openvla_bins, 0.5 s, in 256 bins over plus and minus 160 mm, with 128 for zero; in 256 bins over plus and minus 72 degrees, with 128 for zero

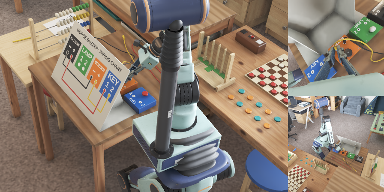R -82 -83 1978, -67 58 46, -12 -70 71, 10. Base. Camera 2110, 4 -72 -69

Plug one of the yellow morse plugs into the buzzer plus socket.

127 139 138 128 128 128 0 128 128 128
